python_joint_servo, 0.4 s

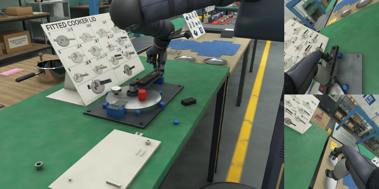R joints 86 102 -79 124 -101 62 -154, 419 -436 312, 0 0 -100, 100 0 0, 40, tips 15 19 124, 24 75 125, 6 74 125, -10 40 66, -21 39 60. L joints 73 46 -105 124 32 -50 56, 426 78 105, 1 1 -100, -75 66 0, 43, tips 15 -18 124, 24 -76 125, 6 -76 125, -10 -40 66, -21 -39 60. Torso joints 816. Camera -139 1005 457, 53 -75 -39, -82 -58 -1
right.servo_j([1.505, 1.778, -1.374, 2.169, -1.754, 1.076, -2.689])
right.gripper.move(0.040)
right.move_thumb(0.015, 0.019, 0.124)
right.move_index(0.024, 0.075, 0.125)
right.move_middle(0.006, 0.074, 0.125)
right.move_ring(-0.010, 0.040, 0.066)
right.move_little(-0.021, 0.039, 0.060)
left.servo_j([1.271, 0.804, -1.830, 2.158, 0.567, -0.874, 0.984])
left.gripper.move(0.043)
left.move_thumb(0.015, -0.018, 0.124)
left.move_index(0.024, -0.076, 0.125)
left.move_middle(0.006, -0.076, 0.125)
left.move_ring(-0.010, -0.040, 0.066)
left.move_little(-0.021, -0.039, 0.060)
torso.move(0.816)

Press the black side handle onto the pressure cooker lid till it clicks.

right.servo_j([1.505, 1.778, -1.374, 2.168, -1.754, 1.076, -2.690])
right.gripper.move(0.041)
right.move_ring(-0.010, 0.040, 0.065)
left.servo_j([1.508, 0.806, -2.119, 2.094, 1.012, -0.454, 0.292])
left.move_middle(0.006, -0.077, 0.126)
left.move_little(-0.021, -0.039, 0.059)
